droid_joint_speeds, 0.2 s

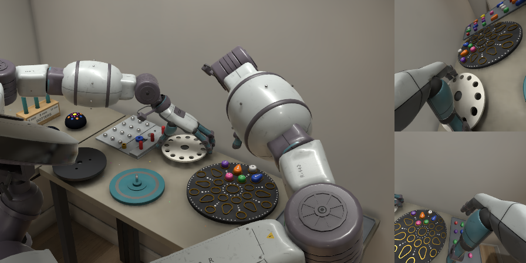R joints 145 28 -88 99 73 -86 72, 791 27 279, 0 0 -100, 100 0 0, 119, tips 21 -14 152, 30 130 154, 6 130 155. L joints -46 113 75 96 99 -43 -20, 807 377 27, 10 6 -99, -72 69 -3, 119, tips 22 31 142, 30 -143 144, 6 -143 146. Torso joints 280. Camera 20 -719 962, 51 67 -54, 80 -60 2

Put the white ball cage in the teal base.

[0.00, 0.00, 0.00, 0.00, 0.00, 0.00, 0.00, 0.00, 0.000, 0.000, 0.000, 0.000, 0.000, 0.000, 0.000, 0.000, 0.000, 0.00, 0.00, 0.00, 0.00, 0.00, 0.00, 0.00, 0.00, -0.002, -0.001, 0.006, 0.000, 0.000, 0.000, 0.000, 0.000, 0.000, 0.000]
